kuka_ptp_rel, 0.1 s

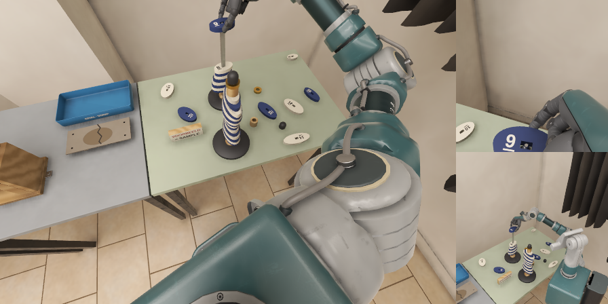R joints 50 67 -28 90 74 -67 41, 615 -373 328, 17 45 -88, 94 -34 1, 29, tips 17 16 124, 15 76 125, 7 45 63, -10 43 56, -22 42 51. Torso joints 713. Base. Head -34 63. Camera 105 -41 653, 37 -25 -89, -57 -82 0

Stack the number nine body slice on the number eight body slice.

PTP_REL {A1 -0.39, A2 0.05, A3 -0.01, A4 0.06, A5 -0.03, A6 0.38, A7 0.01}
GRIP(14.1)
